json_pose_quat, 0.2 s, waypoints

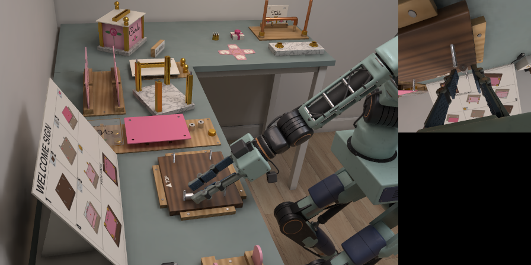R 614 140 50, 79 -3 -61, 3 100 -2, 34. Base. Camera 823 893 761, -21 -80 -57, -97 21 6
{"arm": {"position": [0.614, 0.140, 0.050], "rotation": [0.439, 0.008, 0.898, -0.013], "gripper": 0.034}, "base": [0.000, 0.000, 0.000]}

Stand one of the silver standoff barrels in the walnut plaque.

{"arm": {"position": [0.622, 0.140, 0.044], "rotation": [0.439, 0.008, 0.898, -0.012]}}
